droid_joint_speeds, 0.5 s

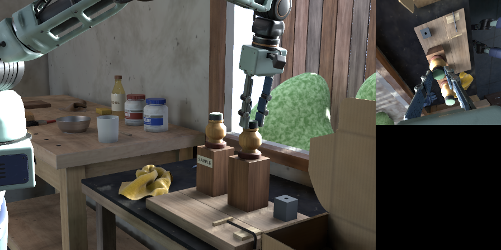R joints 35 57 59 68 144 -76 98, 631 -6 1060, -3 20 -98, -99 -16 -1, 36. Torso joints 427. Base. Camera 37 -978 1260, 39 90 -19, 92 -39 1

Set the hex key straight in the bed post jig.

[0.01, -0.02, 0.01, -0.01, 0.01, -0.03, -0.01, 0.61, 0.000, 0.000, 0.000, 0.000]
